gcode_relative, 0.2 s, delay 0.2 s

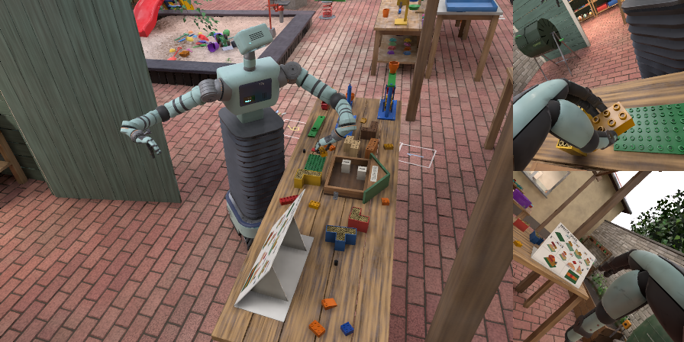R 298 -600 1003, 57 23 -79, 73 29 61, 81, tips 13 -10 103, 18 89 104, 3 90 105. L 477 200 869, -30 5 -95, 15 99 0, 26, tips 13 -20 104, 20 -59 105, 5 -59 105. Base. Camera 1854 -663 1946, -76 27 -59, 39 92 -7

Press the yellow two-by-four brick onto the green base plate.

T2 G91 G1 X-18.5 Y-6.3 Z-18.8 A0.0 B0.2 C-7.9 S11.3
